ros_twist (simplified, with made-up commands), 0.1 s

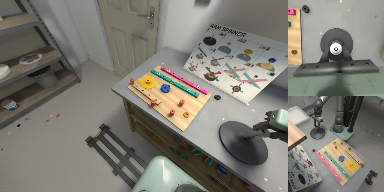R 358 -54 123, 29 2 -96, 6 -100 -1, 39. Base. Camera -8 196 492, 49 38 -78, 61 -79 0

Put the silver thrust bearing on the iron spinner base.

twist: {linear: {x: 0.000, y: -0.001, z: -0.019}, angular: {x: 0.00, y: 0.00, z: 0.00}}
gripper: {position: 0.029}
cmd_vel: {linear: {x: 0.000, y: 0.000}, angular: {z: 0.00}}
